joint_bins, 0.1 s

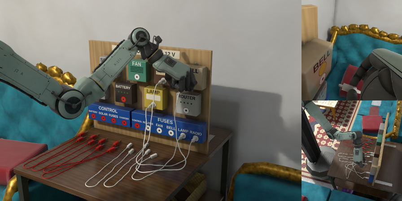R joints 22 42 86 -30 -93 68, 731 -354 300, 39 -5 -92, -5 -100 3, 0, tips 21 43 129, 24 68 132, 8 55 74, -14 52 66. Torso joints 645. Base. Camera -471 -949 694, 81 50 -31, 52 -85 -1

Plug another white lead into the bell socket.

127 132 120 128 131 131 0 128 128 128 128 128 128 128 128 128 128 128 128 128 128 128 128
